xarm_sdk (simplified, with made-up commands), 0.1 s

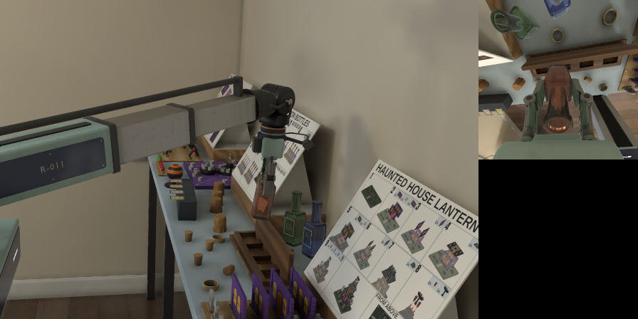R 724 427 987, -4 0 -100, -12 -99 0, 45. Base. Camera 315 -989 1429, 22 94 -25, 98 -21 5
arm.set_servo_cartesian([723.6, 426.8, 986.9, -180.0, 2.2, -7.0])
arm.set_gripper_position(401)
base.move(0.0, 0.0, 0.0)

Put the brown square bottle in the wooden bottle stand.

arm.set_servo_cartesian([702.3, 479.1, 945.9, -180.0, -3.2, -0.9])
arm.set_gripper_position(266)
base.move(0.0, 0.3, 0.0)
